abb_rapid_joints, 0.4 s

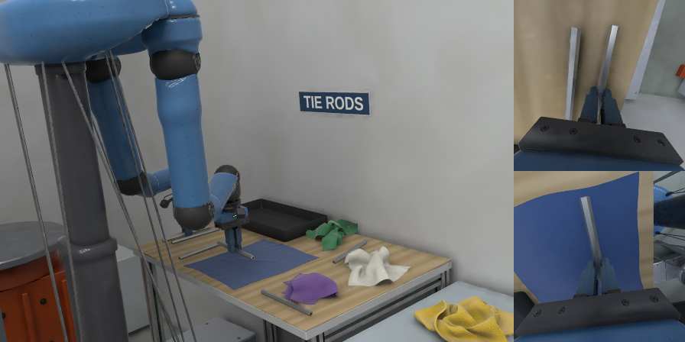R joints -40 -5 103 0 -98 -46, 328 -7 929, 0 0 -100, -100 7 0, 12. L joints 31 5 82 0 -87 -32, 406 414 872, 0 0 -100, 2 100 0, 12. Torso joints 845. Base. Camera -632 -1452 1544, 58 78 -22, 79 -61 -9
T_ROB_R: MoveAbsJ [-40.2,-5.1,103.1,-0.2,-97.9,-45.8], vmax, fine, tool0;
T_ROB_R: g_MoveTo 12.5;
T_ROB_L: MoveAbsJ [31.2,4.6,82.1,-0.2,-86.7,-32.5], vmax, fine, tool0;
T_ROB_L: g_MoveTo 12.5;
Set_torso [845.0];
Set_base [0.0,0.0,0.0];

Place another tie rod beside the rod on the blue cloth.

T_ROB_R: MoveAbsJ [-42.0,-3.6,94.6,-0.3,-91.1,-47.0], vmax, fine, tool0;
T_ROB_R: g_MoveTo 0.4;
T_ROB_L: MoveAbsJ [31.1,4.6,82.1,-0.2,-86.7,-32.4], vmax, fine, tool0;
T_ROB_L: g_MoveTo 0.0;
Set_base [0.1,0.1,0.0];
